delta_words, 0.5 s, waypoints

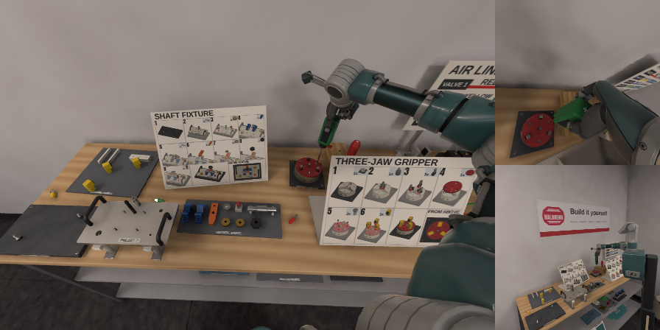R 283 411 567, 0 100 0, 61 0 79, 36, tips 14 20 124, 23 70 125, 6 70 125, -10 43 56, -22 42 51. Base. Head -20 47. Camera 663, 0 73 68, 100 0 0

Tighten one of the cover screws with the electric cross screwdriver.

R down 2 away 1 tipaway 0 close 15t503540485i499480494m500481492r500499500l501500500 B500500500
